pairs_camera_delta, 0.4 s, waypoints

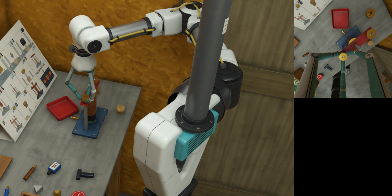R -228 -3 1606, -8 75 66, 99 -3 15, 23, tips 0 -16 198, 16 8 199, -17 10 199. Base. Camera 2078, 8 -75 -66

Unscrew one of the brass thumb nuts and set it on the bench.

position x=+2 y=-5 z=-7 rotation rx=-0.1 ry=+0.3 rz=+0.1 grip=-3 thumb thumb_x=+0 thumb_y=+24 thumb_z=-9 index index_x=-35 index_y=-13 index_z=-15 middle middle_x=+35 middle_y=-19 middle_z=-17 | base forward=+0 left=+0 turn_left=+0.0
